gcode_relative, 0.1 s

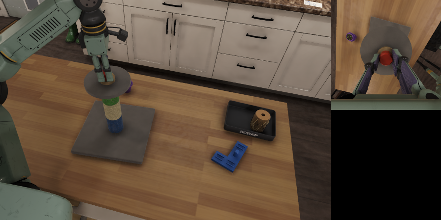R 657 -78 306, 3 -4 -100, -97 -22 -2, 33. Base. Camera 82 -333 806, 67 7 -74, 14 -99 4

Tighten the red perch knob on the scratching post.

G91 G1 X-0.1 Y-0.3 Z-0.2 A0.2 B-0.5 C-12.7 S30.8
